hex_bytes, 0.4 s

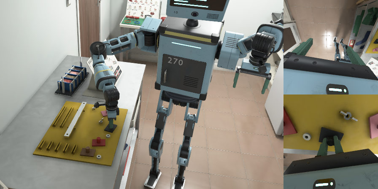R -105 1092 1363, 0 100 0, -18 0 98, 21. L 514 624 1089, 0 100 0, -95 0 33, 110. Base. Camera 1130, 4 54 84, 100 -7 0

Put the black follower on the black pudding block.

88E8A768E7FE802887FFF800800800800800800000800800800
